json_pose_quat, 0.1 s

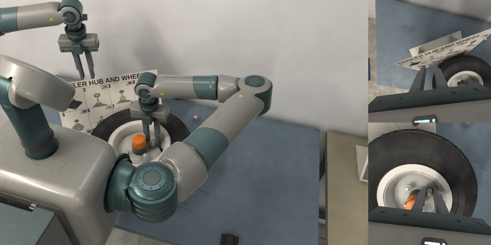R 462 -71 159, 0 0 -100, 10 -99 0, 25. L 560 220 323, 0 0 -100, 34 -94 0, 27. Base. Camera -279 -412 1086, 67 20 -72, 29 -96 1
{"right": {"position": [0.462, -0.071, 0.159], "rotation": [0.001, 0.999, 0.051, 0.000], "gripper": 0.025}, "left": {"position": [0.560, 0.220, 0.323], "rotation": [0.002, -0.985, -0.174, -0.001], "gripper": 0.027}, "base": [0.000, 0.000, 0.000]}

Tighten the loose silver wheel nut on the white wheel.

{"right": {"position": [0.462, -0.070, 0.159], "rotation": [0.002, 0.992, 0.128, 0.000], "gripper": 0.000}}
